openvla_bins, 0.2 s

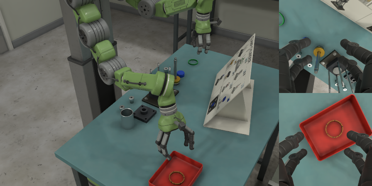R 137 203 1077, 24 92 31, -89 34 -31, 76, tips 19 -46 147, 18 47 147, -18 45 146, -18 -46 147. L 293 -218 1443, 5 79 61, 14 60 -79, 52, tips 18 34 146, 18 -34 147, -18 -34 146, -18 34 146. Base. Camera 935, -5 -79 -61

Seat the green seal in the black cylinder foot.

129 95 147 158 141 153 149 128 128 128 128 128 128 128 128 128 128 128 128 128 128 128 128 128 128 107 128 128 128 128 128 128 128 128 128 128 128 128 128 128 128
